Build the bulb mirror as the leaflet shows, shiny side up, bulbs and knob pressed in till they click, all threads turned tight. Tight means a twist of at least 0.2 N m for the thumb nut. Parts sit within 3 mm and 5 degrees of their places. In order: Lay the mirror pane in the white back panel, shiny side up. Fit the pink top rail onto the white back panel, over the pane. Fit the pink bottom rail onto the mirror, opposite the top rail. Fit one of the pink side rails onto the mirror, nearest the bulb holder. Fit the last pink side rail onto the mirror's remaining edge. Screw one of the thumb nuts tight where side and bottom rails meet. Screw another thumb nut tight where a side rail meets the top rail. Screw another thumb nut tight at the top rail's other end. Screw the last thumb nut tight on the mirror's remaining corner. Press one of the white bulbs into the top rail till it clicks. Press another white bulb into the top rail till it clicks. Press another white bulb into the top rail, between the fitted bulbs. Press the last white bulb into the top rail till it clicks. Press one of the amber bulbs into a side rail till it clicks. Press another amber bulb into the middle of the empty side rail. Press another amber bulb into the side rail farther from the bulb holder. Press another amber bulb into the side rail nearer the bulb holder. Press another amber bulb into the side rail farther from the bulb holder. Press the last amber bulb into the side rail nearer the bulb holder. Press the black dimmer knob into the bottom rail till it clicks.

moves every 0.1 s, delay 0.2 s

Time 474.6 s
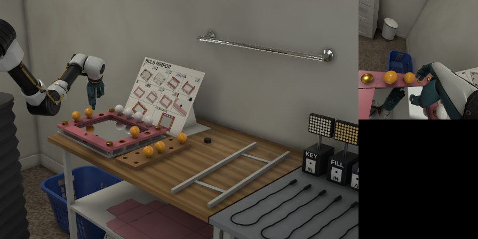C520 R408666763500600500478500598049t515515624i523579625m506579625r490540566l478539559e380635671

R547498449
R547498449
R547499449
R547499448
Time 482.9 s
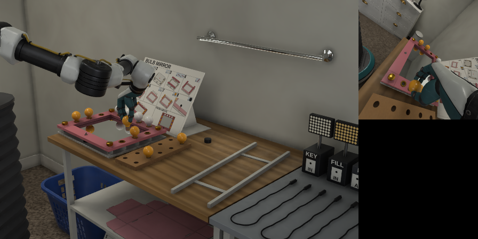C520 R449659699500600500436500577027t515525624i524567625m506568626r490543556l478542551e435597610

R498514500
R500506500
hold
hold
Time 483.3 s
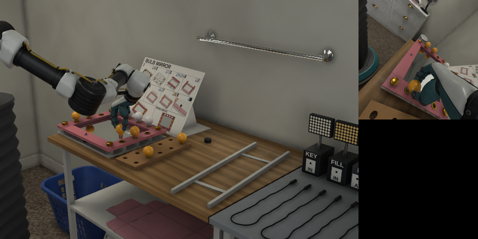C520 R444669701499600500432500573027t515525624i524567625m508568626r490543556l478542551e429611614

hold
hold
R499498499500500499500
R500498500
hold
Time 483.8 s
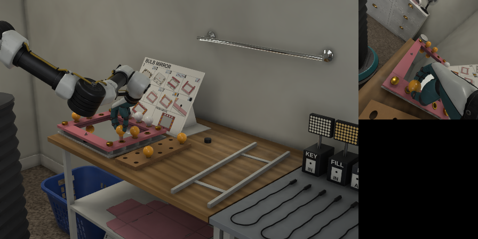C520 R444669701500600500432500573027t515525624i524567625m508568626r490543556l478542551e429611614

Rt506538484m497478489
hold
hold
hold
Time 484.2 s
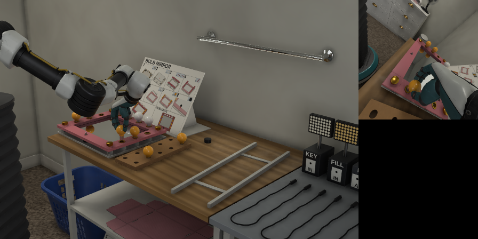C520 R445669701500600500432500573027t516525624i524567625m506568626r490543556l478542551e429611614

hold
hold
R498504500
R498508500
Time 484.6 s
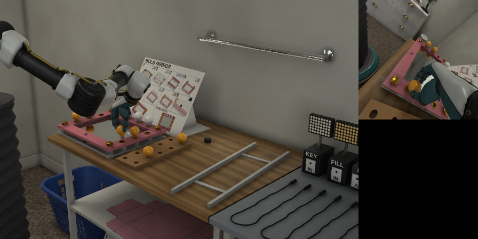C520 R445669701500600500432500573027t518525624i523567625m504566625r490543556l478542551e429611614

R498507500
Rt502538484
hold
hold
